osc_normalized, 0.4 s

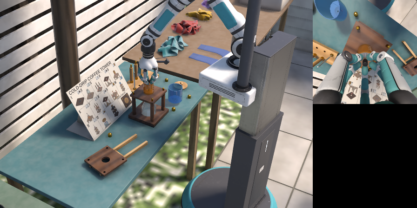R 474 238 239, 0 0 -100, 24 97 0, 22, tips 0 -20 146, 19 -6 146, 12 15 146, -11 15 146, -17 -6 146. Base. Camera -779 1612 1438, 53 -61 -59, -75 -66 0

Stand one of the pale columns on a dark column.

[-0.002, -0.001, 0.049, 0.000, 0.000, 0.000, 0.71, 0.000, 0.008, 0.001, -0.007, 0.001, 0.001, -0.009, -0.008, 0.000, 0.004, -0.007, 0.006, 0.000, 0.000, 0.000, 0.000, 0.000, 0.000]
